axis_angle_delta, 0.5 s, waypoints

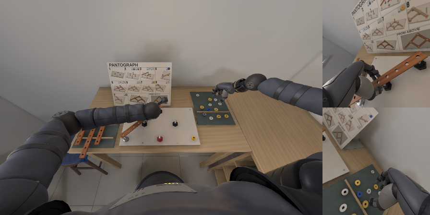R 524 -426 141, 0 0 -100, 96 26 0, 25, tips 15 19 124, 15 75 125, 7 43 74, -10 40 66, -21 39 59. L 471 47 88, -2 3 -100, -79 -61 -1, 20, tips 15 -29 124, 24 -64 126, 6 -64 125, -10 -43 56, -22 -41 51. Base. Head -9 53. Camera 124 -11 640, 60 -9 -80, -15 -99 0

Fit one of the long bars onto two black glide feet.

right position: 0.0 0.0 0.1; thumb: 0.0 0.0 0.0; index: 0.0 0.0 0.0; middle: 0.0 0.0 0.0; ring: 0.0 0.0 0.0; little: 0.0 0.0 -0.1
left position: -0.1 0.0 -1.0; rotation: 0.23 0.13 0.96 1.7; gripper: 0.5; thumb: 0.3 -2.4 -0.9; index: -0.3 1.4 -0.5; middle: 0.0 1.1 -0.5; ring: 0.0 0.0 0.0; little: 0.1 0.1 0.1
base: 0.0 0.0 0.0
